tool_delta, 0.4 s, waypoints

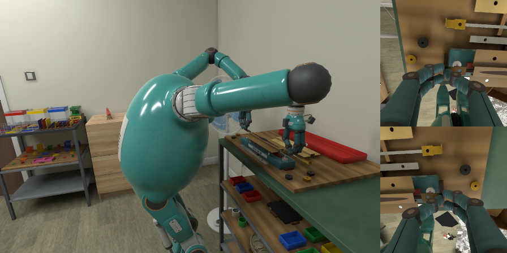R 378 338 769, 0 100 1, 25 1 -97, 0, tips 0 -7 146, 12 6 147, -12 6 146. L 288 337 1124, 0 100 0, 25 0 -97, 0, tips 0 8 145, 12 -6 146, -12 -6 146. Base. Camera 1280, -1 28 96, 100 4 0

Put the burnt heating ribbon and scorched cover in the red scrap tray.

R644501503499515500500t500509496i500493497m500497499 L644500503500514500500t500492496i500505498m500503499 B500500500
